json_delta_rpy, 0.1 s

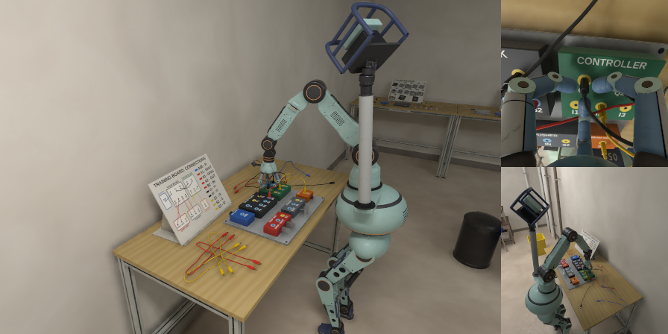R 437 115 887, 0 0 -100, -42 -91 0, 23, tips 0 -19 133, 17 10 132, -16 10 132. Base. Camera -302 1486 1661, 49 -78 -39, -85 -53 0

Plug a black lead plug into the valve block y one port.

{"arm": {"position": {"x": -0.2, "y": -1.6, "z": 13.3}, "rotation": {"roll": -0.6, "pitch": 0.7, "yaw": 3.5}, "index": {"index_x": -0.9, "index_y": -0.2, "index_z": 0.0}}}
